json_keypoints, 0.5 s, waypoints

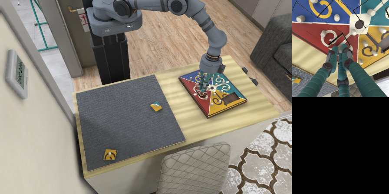R 579 394 53, 16 -9 -98, -2 100 -9, 11. Base. Camera 1136 -127 921, -56 19 -81, 32 95 0
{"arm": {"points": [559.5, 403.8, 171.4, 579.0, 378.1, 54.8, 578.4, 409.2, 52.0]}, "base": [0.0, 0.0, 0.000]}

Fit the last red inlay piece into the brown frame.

{"arm": {"points": [559.5, 403.8, 158.6, 579.0, 383.7, 41.5, 578.7, 403.6, 39.7]}}
